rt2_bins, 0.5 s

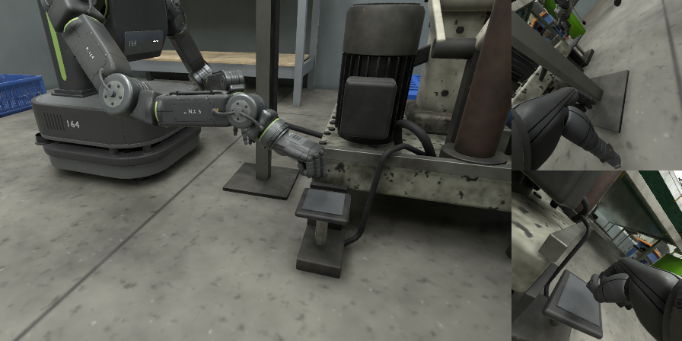R 722 -343 177, 34 -6 -94, 93 -17 34, 0, tips 29 55 86, 17 35 54, 5 34 54, -9 31 49, -18 31 46. L 409 71 104, 0 0 -100, -71 71 0, 81, tips 13 10 103, 18 -89 104, 3 -90 105, -11 -90 102, -24 -88 86. Camera 779 -919 473, -28 86 -43, 95 31 0

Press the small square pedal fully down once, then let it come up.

0 128 128 119 128 128 128 255 128 128 128 128 128 128 128 128 128 128 128 128 128 128 128 128 128 119 128 128 128 0 128 128 128 128 128 128 128 128 128 128 128 128 128 128 128
